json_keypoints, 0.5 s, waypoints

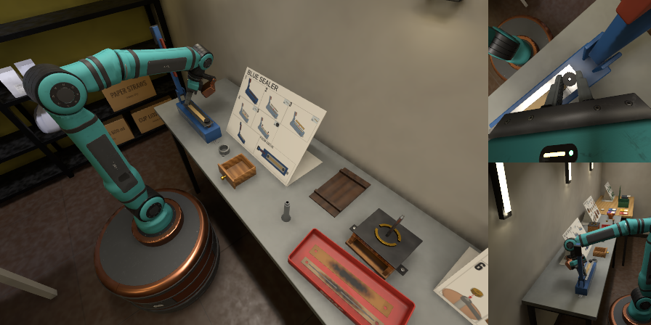R 508 71 98, -35 35 -87, 71 71 0, 24. Base. Camera -87 -796 710, 50 46 -74, 60 -80 -9
{"arm": {"points": [550.7, 28.9, 202.1, 492.8, 55.7, 98.1, 523.9, 87.0, 98.2]}, "base": [0.0, 0.0, 0.000]}

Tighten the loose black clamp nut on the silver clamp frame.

{"arm": {"points": [474.9, 17.8, 202.3, 495.7, 75.0, 98.4, 513.4, 65.2, 98.5]}}
